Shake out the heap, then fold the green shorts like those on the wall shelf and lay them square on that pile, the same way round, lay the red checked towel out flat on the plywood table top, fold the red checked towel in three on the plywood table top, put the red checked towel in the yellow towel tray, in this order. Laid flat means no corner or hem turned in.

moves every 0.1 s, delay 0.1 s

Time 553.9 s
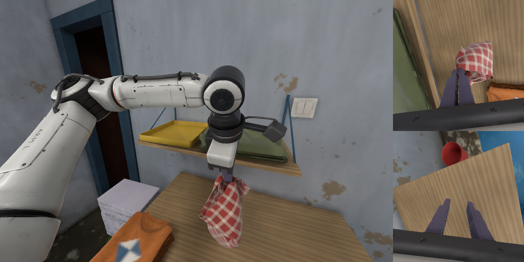C518 R595611258527590534432542441039e618528176 L522564329517590539464543417003e438508321 E539517

hold
hold
L501500500
hold
hold
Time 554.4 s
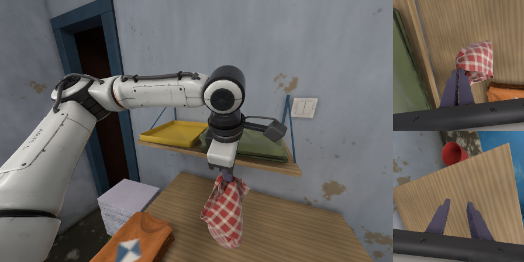C518 R595611258527590534432542441039e618528176 L522564329517590539464543417003e438508321 E539517

hold
hold
hold
hold
E490512
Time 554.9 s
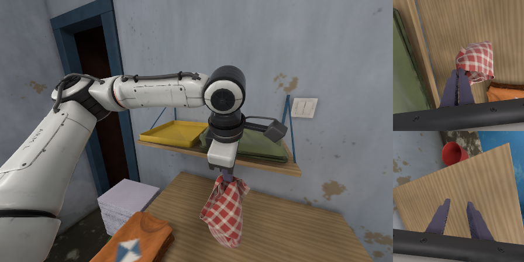C518 R595611258527590534432542441039e618528176 L522564329517590539464543417003e438507321 E539517

E469537
E446565
E433582
E437576
E458551
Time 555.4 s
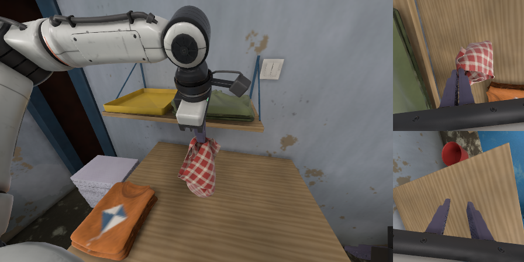C533 R586604278519590539446542427039e626520204 L499557331508590542483543411003e418500305 E526533

hold
hold
hold
hold
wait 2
L500503501
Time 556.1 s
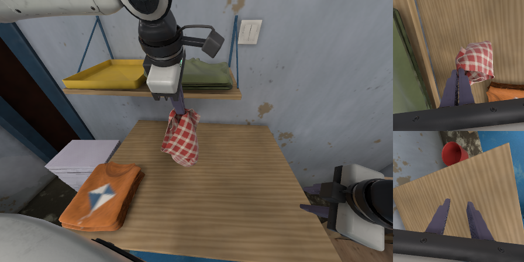C541 R579601288514590540455542422039e627517218 L487553332503590542493543410003e410497297 E520540

L500508503
L500512505501500500500
L500516506
L500519505502500500500
L500521504
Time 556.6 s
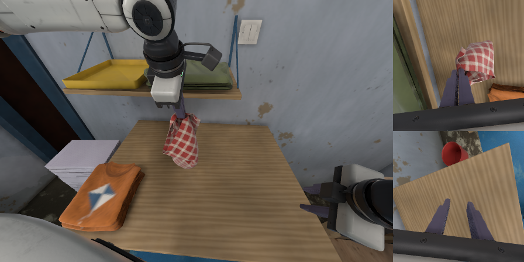C541 R579601288514590540455542422039e627517218 L487559334503590544493544410003e410499298 E520540

L500523501500500500500e500505504
L500525498499500500500
L500525496498500500500
L499525494
L499524492498500500500
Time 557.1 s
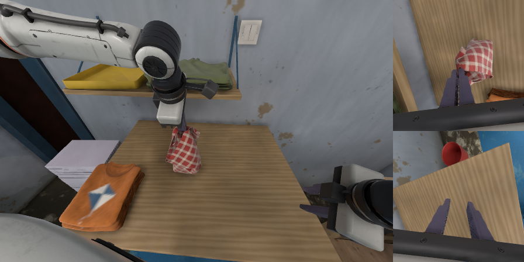C541 R579601288514590540455542422039e627517218 L487573333503590543493543410003e410503301 E520540

L499523490497500500500
L498523488496500500500
L498523487496500500500e502504502
L498522485496500501500e503503503
L498521485496500501500
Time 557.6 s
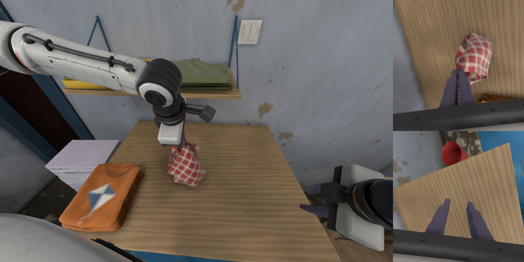C541 R579601288514590540455542422039e627517218 L486585327503592538493538408003e411507303 E520540

L499522485496500500500
L498523485496500500500
L498522485496500500500
L498521484496501500500
L498520483496500501500
